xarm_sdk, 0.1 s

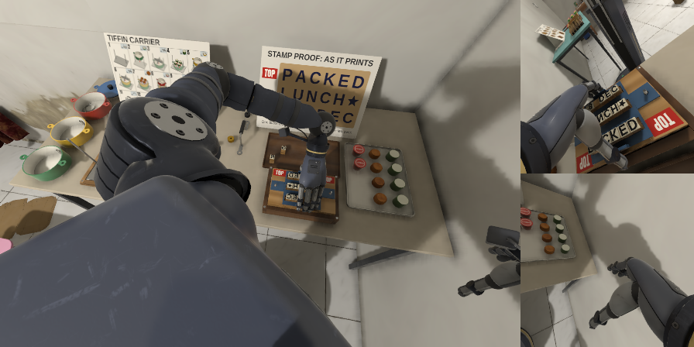R 458 -146 261, 0 0 -100, 100 0 0, 96, tips 15 -12 123, 21 106 124, 4 106 125, -13 107 122, -28 104 102. L 375 233 64, 0 -1 -100, 69 72 0, 96, tips 15 28 114, 21 -120 114, 4 -121 115, -13 -121 113, -28 -116 93. Base. Head 56 60. Camera 87 55 699, 28 41 -87, 83 -56 0
right.set_servo_cartesian([458.0, -146.3, 260.6, -180.0, 0.0, 90.0])
right.set_gripper_position(850)
right.move_thumb(14.9, -12.0, 123.1)
right.move_index(21.1, 105.7, 124.2)
right.move_middle(3.9, 106.3, 125.3)
right.move_ring(-12.5, 106.7, 121.6)
right.move_little(-28.1, 104.4, 102.2)
left.set_servo_cartesian([374.6, 232.8, 63.7, -179.7, 0.2, 136.4])
left.set_gripper_position(850)
left.move_thumb(15.4, 28.2, 113.6)
left.move_index(21.3, -120.1, 114.1)
left.move_middle(4.1, -120.6, 114.7)
left.move_ring(-12.6, -121.3, 112.7)
left.move_little(-28.0, -116.4, 92.9)
base.move(0.0, 0.0, 0.0)
head.move(56.0, 60.0)

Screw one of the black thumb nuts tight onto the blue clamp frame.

right.set_servo_cartesian([458.1, -146.3, 260.6, -179.9, 0.0, 90.0])
left.set_servo_cartesian([374.7, 232.8, 67.6, -179.7, 0.2, 136.4])
left.move_thumb(15.1, 29.9, 112.7)
left.move_index(21.3, -121.7, 113.7)
left.move_middle(4.1, -122.7, 114.5)
left.move_ring(-12.6, -123.9, 110.4)
left.move_little(-29.1, -119.2, 90.2)
head.move(55.9, 60.0)
